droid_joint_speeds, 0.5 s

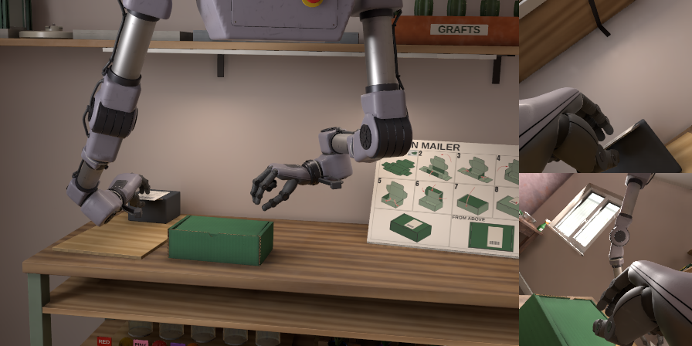R joints -17 4 102 80 -92 -99, 243 -53 130, -1 65 -76, -11 76 64, 13, tips 15 33 124, 22 61 126, 5 61 125, -11 40 66, -27 37 59. L joints 18 14 32 143 -60 -140, 549 211 89, 74 -42 -53, -46 26 -85, 21, tips 15 -29 125, 22 -65 126, 5 -64 125, -11 -40 66, -27 -38 60. Torso joints 623. Base. Camera -1328 380 495, 95 -26 -18, -26 -97 2

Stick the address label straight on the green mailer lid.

[0.00, 0.00, 0.00, 0.00, 0.00, 0.00, 0.87, 0.000, 0.000, 0.000, 0.000, 0.000, 0.000, 0.000, 0.000, 0.000, 0.000, 0.000, 0.000, 0.000, 0.000, 0.000, 0.02, 0.00, -0.04, 0.00, -0.02, -0.01, 0.91, 0.000, -0.012, 0.000, -0.002, 0.017, 0.000, 0.000, 0.012, 0.001, 0.000, 0.000, 0.000, 0.000, 0.000, 0.000, 0.000, 0.000, 0.000, 0.000]
